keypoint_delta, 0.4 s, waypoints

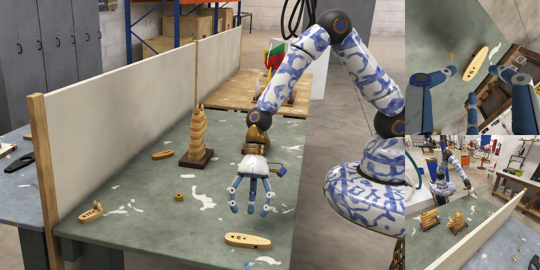R 143 548 901, -10 87 -49, -20 -50 -84, 68, tips 0 -42 146, 37 21 147, -36 21 147. Base. Camera 627, 1 35 94, 100 -3 0

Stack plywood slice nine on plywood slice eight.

R499505491499502503498497496t500500500i500500500m500500500
